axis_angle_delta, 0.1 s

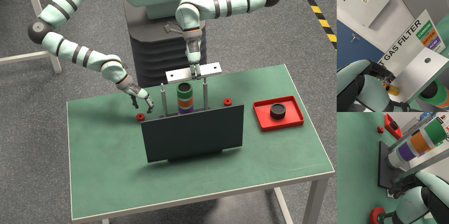R 420 -159 57, 10 -2 -100, 56 83 4, 39, tips 13 15 104, 18 66 105, 3 68 105. L 480 31 257, 0 1 -100, -100 0 0, 42, tips 13 -12 105, 17 -66 105, 3 -67 105. Base. Camera 1727 -169 1479, -66 5 -75, 17 98 -8

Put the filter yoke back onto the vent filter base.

right position: 0.8 -1.3 -0.5; rotation: 0.19 0.71 -0.68 7.4; gripper: 3.8; thumb: 0.0 -0.2 0.0; index: 0.0 -0.1 0.0; middle: 0.0 -0.1 0.0
left position: 0.0 -3.1 -0.4; rotation: -0.91 -0.41 0.04 0.5; gripper: 2.8; thumb: 0.1 -2.3 -0.5; index: 0.0 1.5 -0.3; middle: 0.0 0.8 -0.2
base: 0.0 0.0 0.0
